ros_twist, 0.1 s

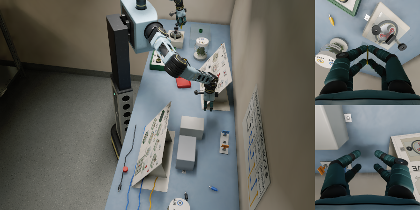R 315 -491 128, 7 -4 -100, 50 86 0, 29, tips 19 -22 131, 19 23 131, -19 23 131, -19 -23 131. L 495 319 226, 18 0 -98, 0 100 0, 0, tips 19 8 131, 19 -7 131, -19 -8 131, -19 7 131. Base. Camera -469 -1544 1425, 27 65 -71, 93 -36 2

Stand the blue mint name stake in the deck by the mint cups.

right_twist: {linear: {x: 0.060, y: -0.210, z: 0.002}, angular: {x: 0.00, y: 0.00, z: -0.10}}
right_gripper: {position: 0.026}
right_thumb: {thumb_x: 0.000, thumb_y: 0.000, thumb_z: 0.000}
right_index: {index_x: 0.000, index_y: 0.000, index_z: 0.000}
right_middle: {middle_x: 0.000, middle_y: 0.011, middle_z: 0.000}
right_ring: {ring_x: 0.000, ring_y: 0.000, ring_z: 0.000}
left_twist: {linear: {x: 0.000, y: 0.000, z: 0.000}, angular: {x: 0.00, y: 0.00, z: 0.00}}
left_gripper: {position: 0.000}
left_thumb: {thumb_x: 0.000, thumb_y: 0.000, thumb_z: 0.000}
left_index: {index_x: 0.000, index_y: 0.000, index_z: 0.000}
left_middle: {middle_x: 0.000, middle_y: 0.000, middle_z: 0.000}
left_ring: {ring_x: 0.000, ring_y: 0.000, ring_z: 0.000}
cmd_vel: {linear: {x: 0.000, y: 0.000}, angular: {z: 0.00}}
